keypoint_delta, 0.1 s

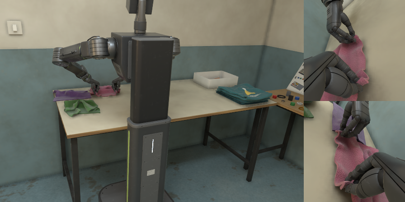R -238 619 1812, -5 100 -1, -98 -4 19, 0, tips 13 31 105, 21 43 106, 4 44 106, -10 39 102, -24 40 92. L -375 620 1746, 4 100 3, -74 5 -67, 2, tips 11 -30 105, 14 -44 106, 3 -44 105, -11 -39 102, -23 -40 92. Base. Camera 658, 2 36 93, 100 -6 0

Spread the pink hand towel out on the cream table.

R515458503495499496503499492t503524489i495489495m500494497r500500500l500500500 L506457497505499500497500495t504476490i502514494m500506498r500500500l500500500
